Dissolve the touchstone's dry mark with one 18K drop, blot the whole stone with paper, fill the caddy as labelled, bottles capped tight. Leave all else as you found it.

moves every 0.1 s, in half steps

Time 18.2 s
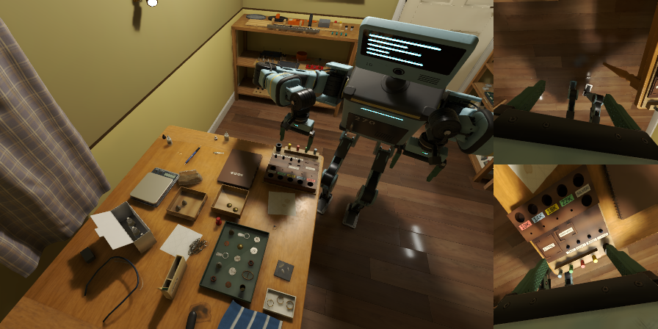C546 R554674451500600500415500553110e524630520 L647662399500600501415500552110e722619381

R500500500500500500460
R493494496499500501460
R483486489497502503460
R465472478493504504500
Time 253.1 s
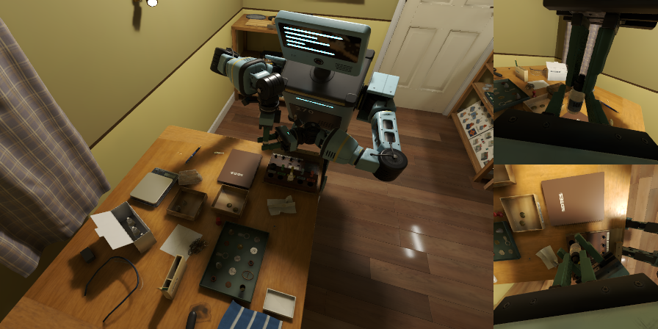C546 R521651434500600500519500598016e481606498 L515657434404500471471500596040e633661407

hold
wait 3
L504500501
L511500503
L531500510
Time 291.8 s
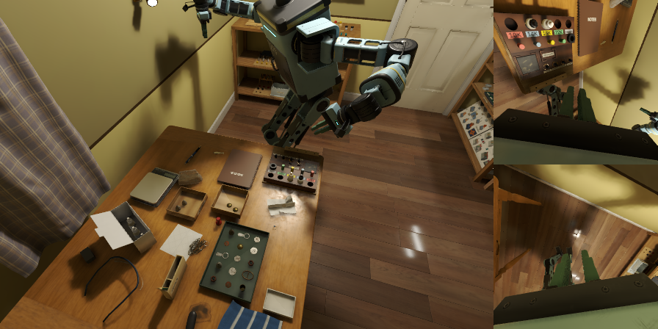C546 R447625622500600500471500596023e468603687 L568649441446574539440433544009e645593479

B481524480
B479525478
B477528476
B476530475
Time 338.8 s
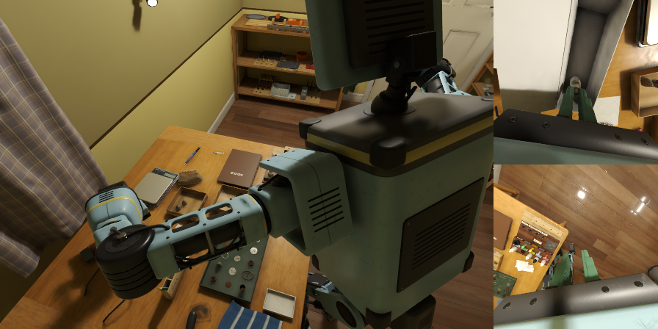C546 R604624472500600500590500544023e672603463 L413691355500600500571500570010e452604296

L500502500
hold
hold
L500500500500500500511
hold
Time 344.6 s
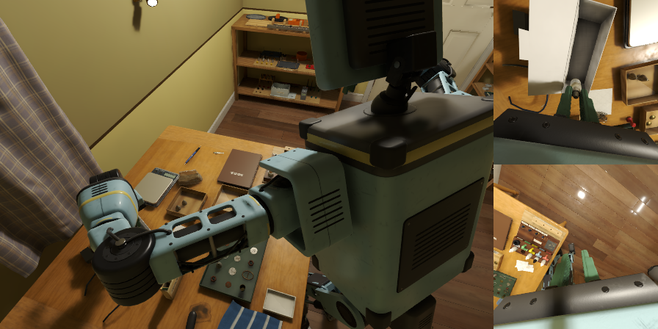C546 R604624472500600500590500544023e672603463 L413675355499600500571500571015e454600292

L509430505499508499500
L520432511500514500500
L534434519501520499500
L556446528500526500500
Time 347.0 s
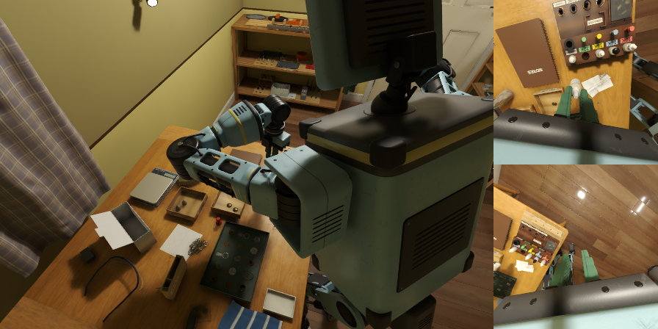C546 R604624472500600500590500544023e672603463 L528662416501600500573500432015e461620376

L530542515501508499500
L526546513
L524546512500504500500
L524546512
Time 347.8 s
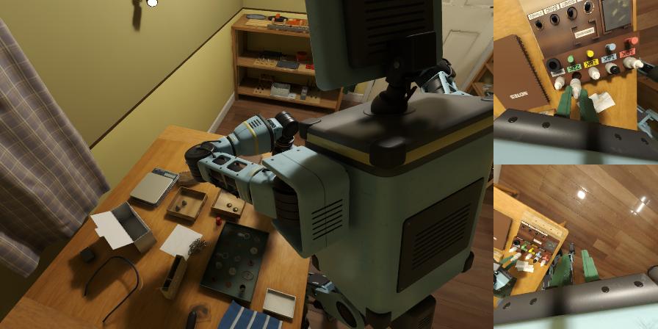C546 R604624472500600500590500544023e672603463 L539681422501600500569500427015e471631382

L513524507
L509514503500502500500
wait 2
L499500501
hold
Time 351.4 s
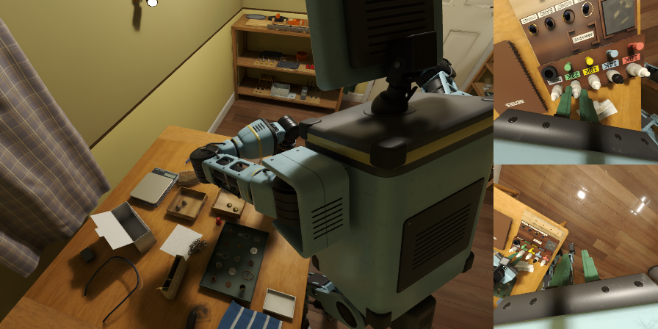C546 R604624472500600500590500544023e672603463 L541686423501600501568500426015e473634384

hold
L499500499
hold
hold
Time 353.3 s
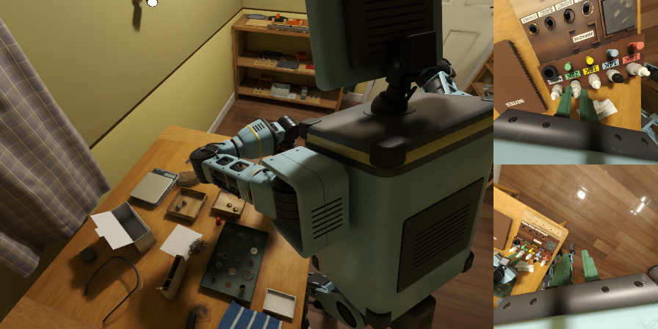C546 R604624472500600500590500544023e672603463 L541686423500600501568500427015e473634383

L500500500
hold
hold
hold
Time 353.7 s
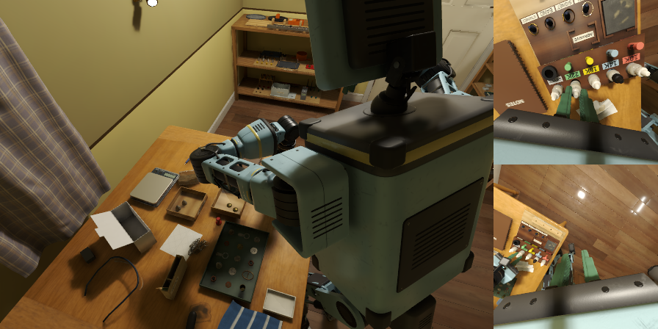C546 R604624472500600500590500544023e672603463 L541686423501600500568500426015e473634384

hold
hold
L499494499
L499490499500498500500
L500490500
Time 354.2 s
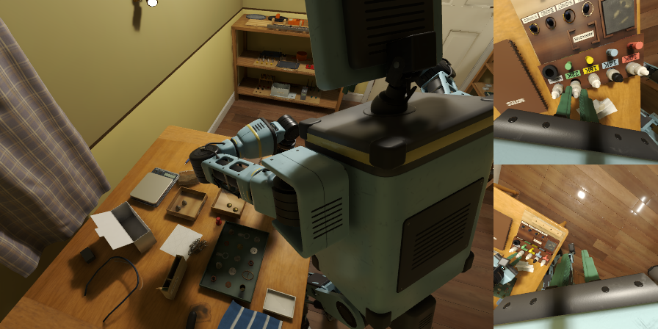C546 R604624472500600500590500544023e672603463 L541685423500600500568500427015e473633383

hold
hold
hold
L501502499506500494500
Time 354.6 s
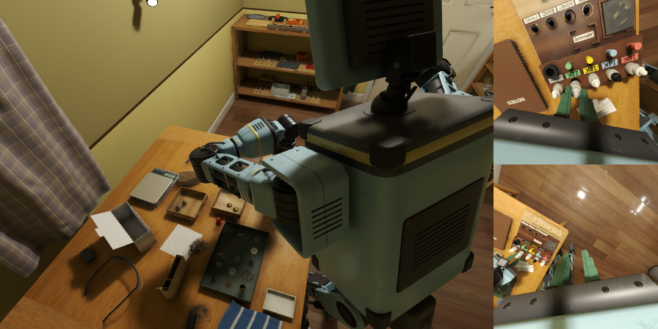C546 R604624472500600500590500544023e672603463 L541684423501600501568500427015e473633384

L500502497512500490500
L497502497514500488500
L499502499514500488500
hold
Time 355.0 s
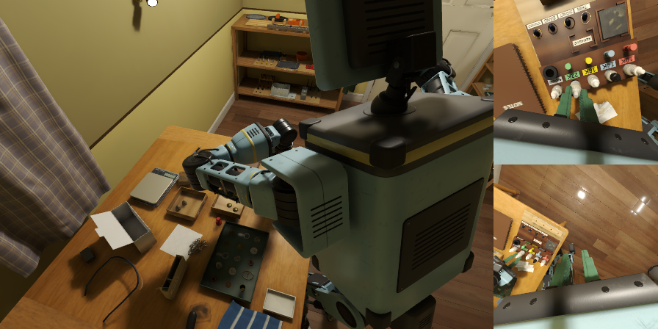C546 R604624472500600500590500544023e672603463 L541685423509599511569501427015e469635378

L500500500503500497500
hold
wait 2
L500502500
L499504501
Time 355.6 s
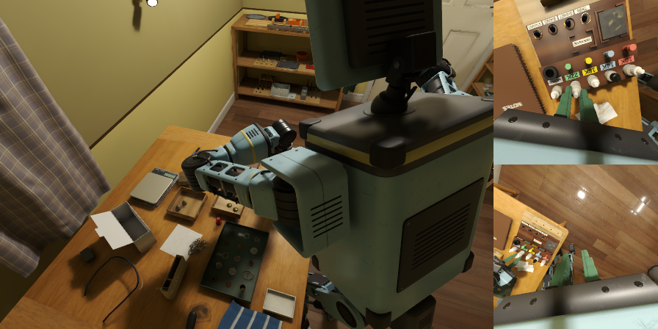C546 R604624472500600500590500544023e672603463 L541685423510599511569501427015e468635377

L499506501
L499508499
L499510499
L500512500
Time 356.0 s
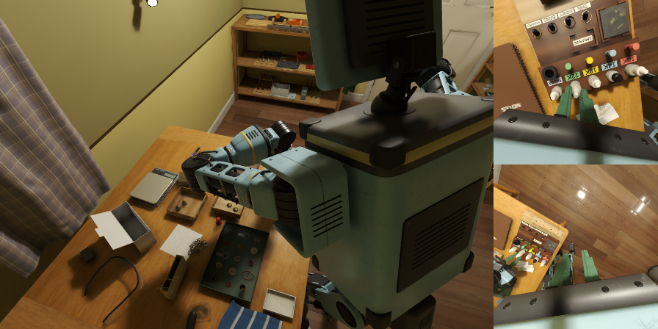C546 R604624472500600500590500544023e672603463 L540686423510599511569501427015e468636376

L500512500
L500510500
L500510500
L500510500
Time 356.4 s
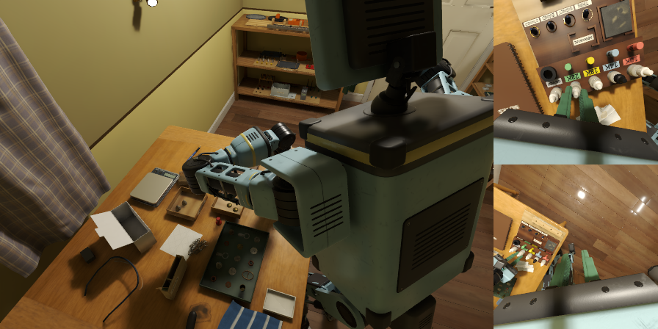C546 R604624472500600500590500544023e672603463 L540689423510599511569501427015e469637376

L500508500
L500504500
L500502500
hold
hold
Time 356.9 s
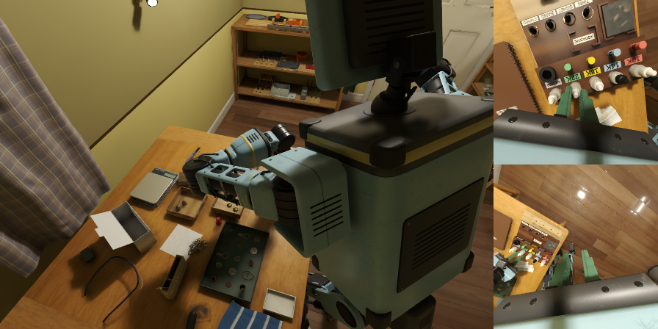C546 R604624472500600500590500544023e672603463 L540690423510599511569501427015e469638376

L500500500500500500513
hold
hold
hold
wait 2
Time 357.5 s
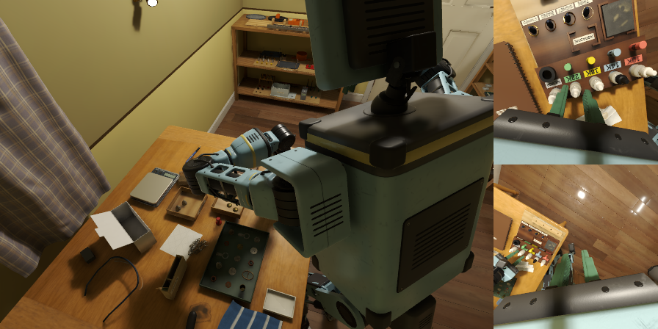C546 R604624472500600500590500544023e672603463 L540690423510599511569501427028e469638376

L500496500
L500486500
L500472500
L499460499500498500500
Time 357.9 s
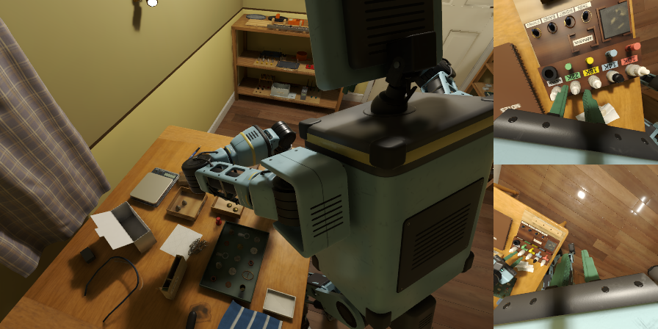C546 R604624472500600500590500544023e672603463 L540686423510599511569501427028e468636376

L493448496500494500500
L484436493501490499500
L471434489501486499500
L456440483501482499500e465462473
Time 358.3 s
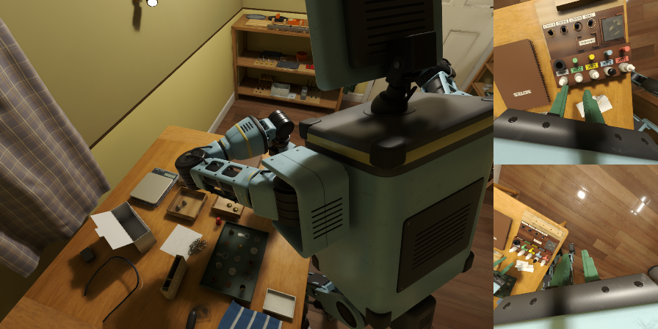C546 R604624472500600500590500544023e672603463 L537674421510599513574502432028e465631375

L434456476501478499500
L410476470501476499500
L394490463501476499500
L387496462501476499500
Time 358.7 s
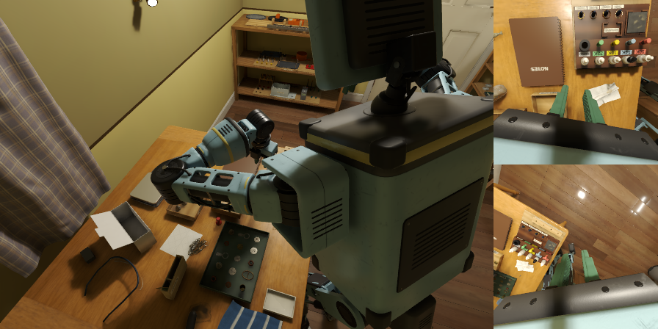C546 R604624472500600500590500544023e672603463 L519667415508598515584501446028e454625359

L384500462503476500500
L383500461503476500500
L383500461501476499500
L383500461501474499500
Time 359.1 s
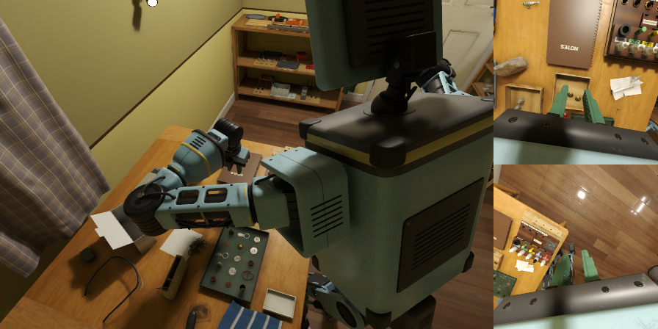C546 R604624472500600500590500544023e672603463 L490667406506598519593501464028e447619332

L384500459503474500500
L384500454503476500500
L388498446503476500500
L391498441503474500500
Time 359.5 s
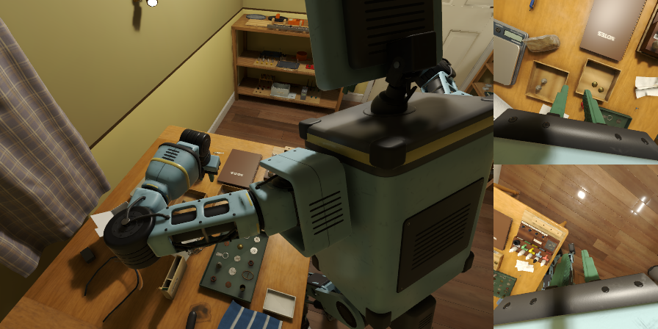C546 R604624472500600500590500544023e672603463 L465667396503598522599501483028e448610310

L395498436503472500500
L396500435503472500500
L396500432503472500500
L396500432503474500500e525472444
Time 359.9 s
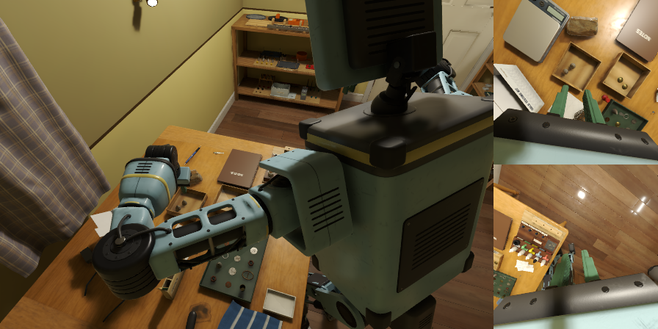C546 R604624472500600500590500544023e672603462 L446667384499597524600501501028e453600294

L393500432503474500500e524478454
L394498435503472500500
L394500435503472500500
L392500439504474501500
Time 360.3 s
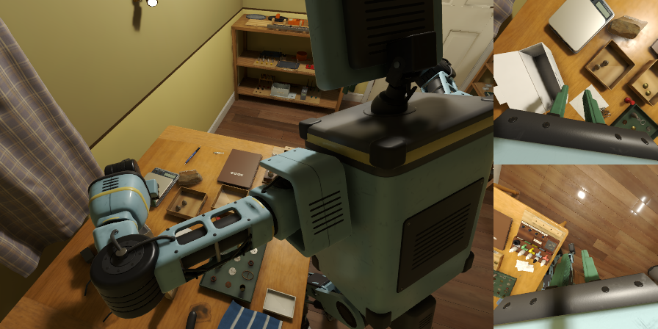C546 R604624472500600500590500544023e672603463 L419667368494596526597500524028e457596287

L390500442503474503500
L388498446501474501500
L387498448501474501500
L387500448503474503500
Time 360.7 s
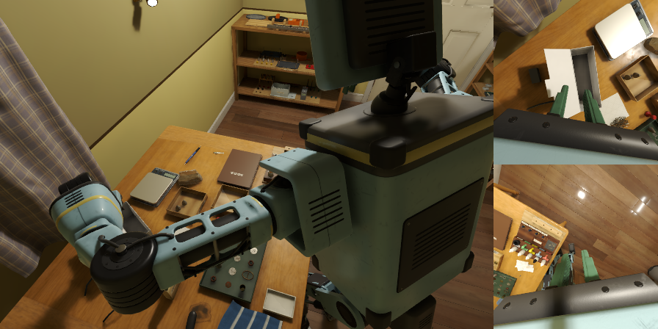C546 R604624472500600500590500544023e672603463 L395667356488596526591500542028e456597288

L388500446503472503500
L388500446503472503500
L395504450503474503500
L408510460503472503500
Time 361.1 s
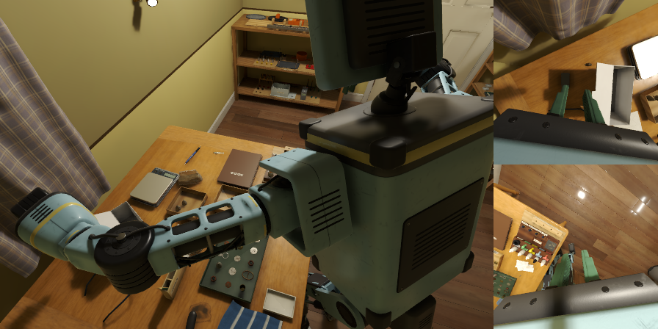C546 R604624472500600501590500544023e672603463 L371668345482595525580499559028e452603297

L431524471501474501500
L463542487501482501500
L486556498500490503500
L497562503
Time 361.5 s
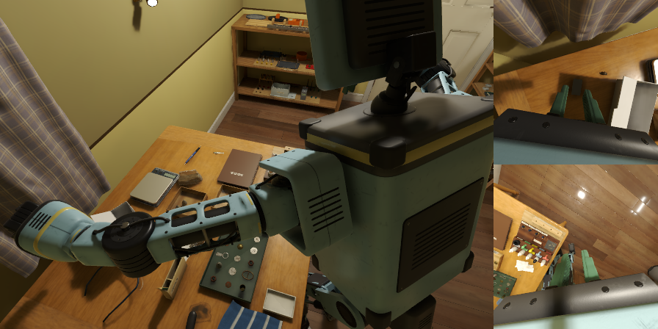C546 R604624472500600500590500544023e672603463 L364677342478595524573500568028e449609306

L503564506500498500500
L503562506
L503552506
L503536503
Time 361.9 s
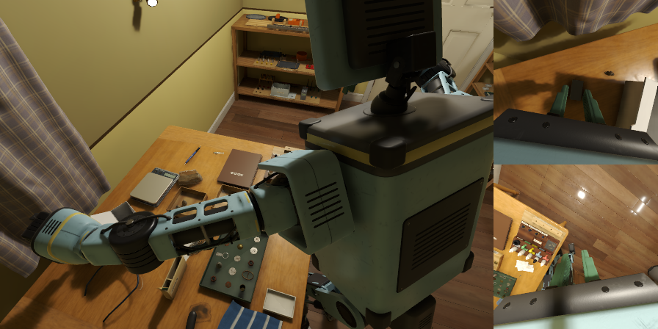C546 R604624472500600500590500544023e672603463 L365689343478595524572499569028e448615310

L501520501
hold
hold
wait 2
L500500500500500500512
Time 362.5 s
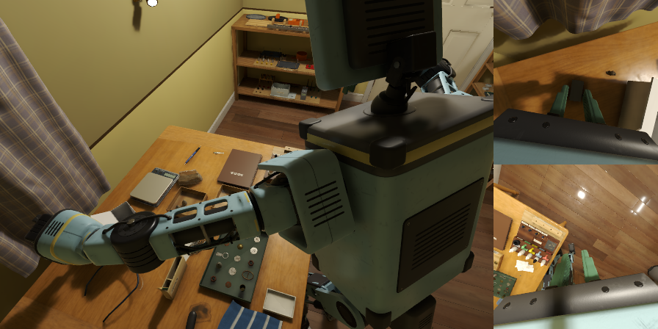C546 R604624472500600500590500544023e672603463 L365691343478595524572499569028e448616311

L503504500
L503508500
L503510500500498500500
L503510500
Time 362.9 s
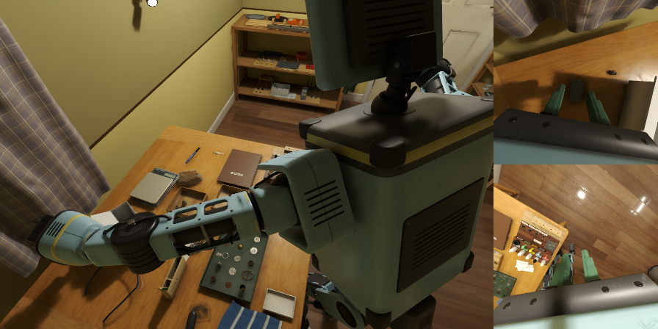C546 R604624472500600500590500544023e672603463 L366693343478595524572499569040e449616311

L503510500500498500500
L503510500
L503512500500498500500
L503512500
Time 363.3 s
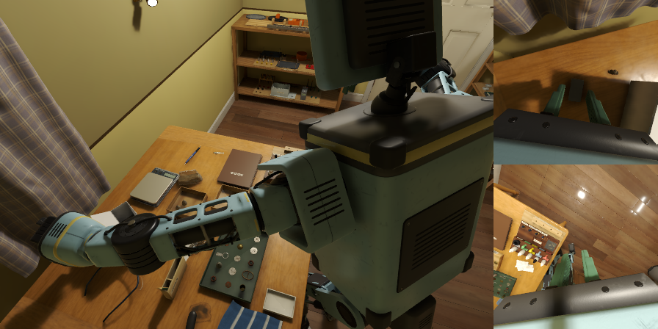C546 R604624472500600500590500544023e672603463 L366695343478595523571499570040e449617310

L503510500500498500500
L503510500
L503510500500498500500e500492503
L503512500500498500500e500494503
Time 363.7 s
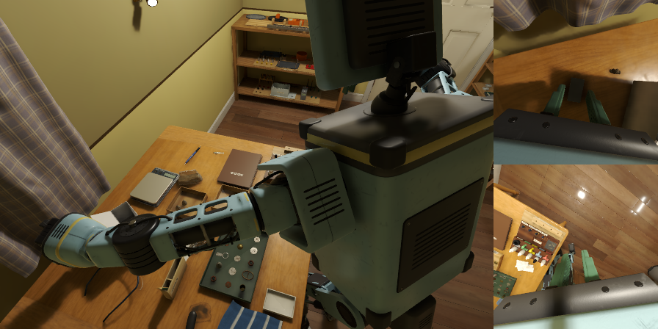C546 R604624472500600500590500544023e672603463 L367697343478595523570499571040e449617311

L500508500e500502503
L503512500500498500500
L500512500
L500512500
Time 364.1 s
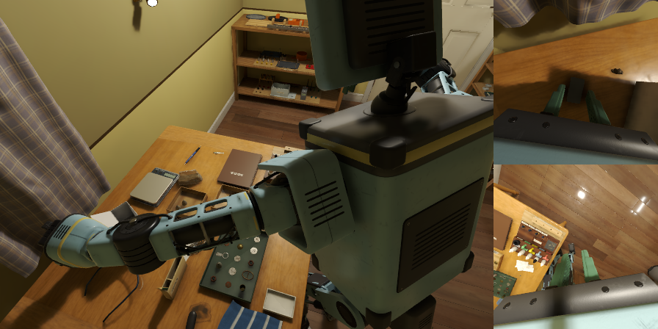C546 R604624472500600500590500544023e672603463 L367700343477595523569499572040e449618311

L500510500
L500510500
L500512500
L500512500
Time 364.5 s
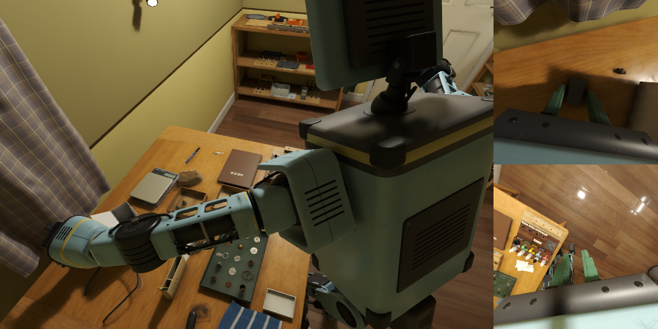C546 R604624472500600500590500544023e672603463 L367702343477595523569499572040e449619312

L500510500
L500508500
L500506500
L500506500
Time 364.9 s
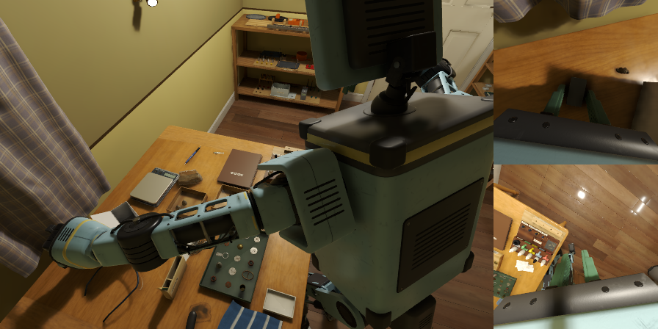C546 R604624472500600500590500544023e672603463 L367704343477595523569500572040e449621314

L499506501
L499506501
L500506500
hold
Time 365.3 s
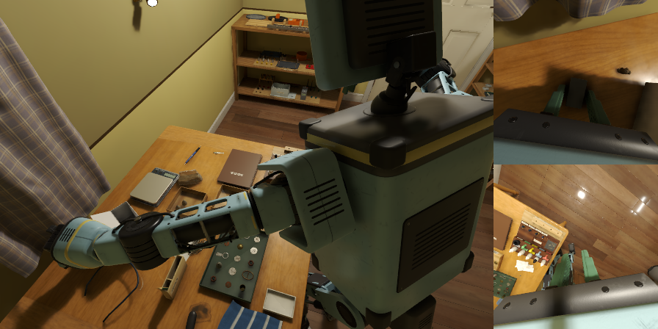C546 R604624472500600500590500544023e672603463 L367705343477595523569499572040e449622315

L500504500
L500506500
L500500500
hold
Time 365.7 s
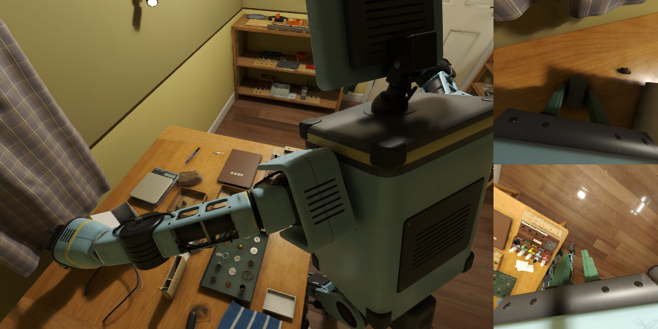C546 R604624472500600500590500544023e672603463 L367705343477595523569499572040e449622315

hold
hold
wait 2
L500500500500500500483
L499498501
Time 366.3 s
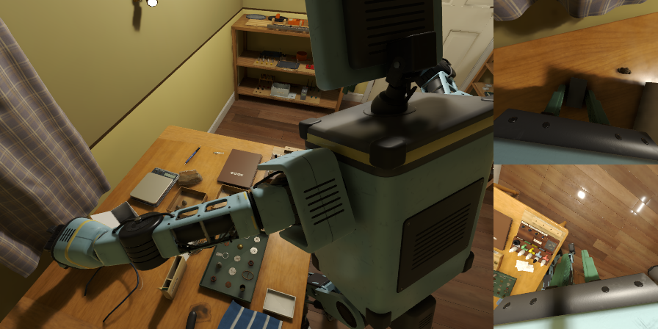C546 R604624472500600500590500544023e672603463 L367705343477595523569499572032e449622315

L497496503
L497496503
hold
L499498501500500500495
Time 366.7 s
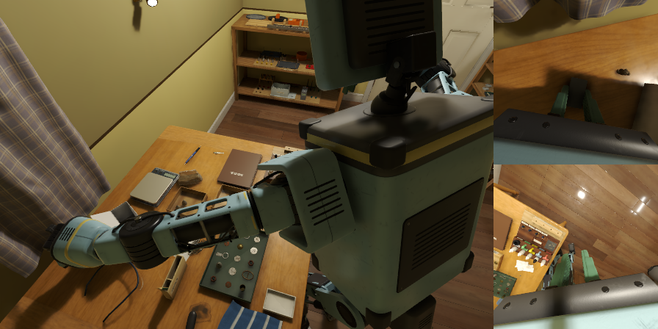C546 R604624472500600500590500544023e672603463 L367705344477595523569499572027e449622315

hold
L500496500
L500486497
L498470496
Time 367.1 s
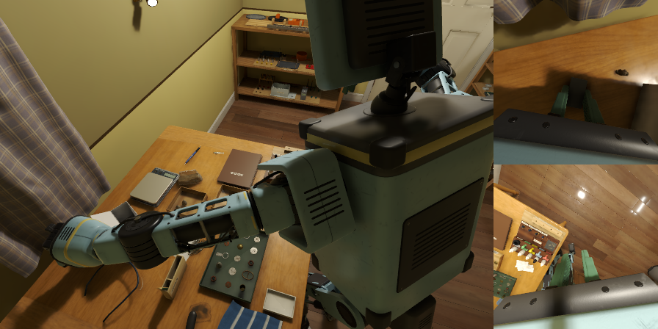C546 R604624472500600500590500544023e672603463 L367704344477595523569499572027e449621315

L497448494
L497430497
L497414497
L501408499
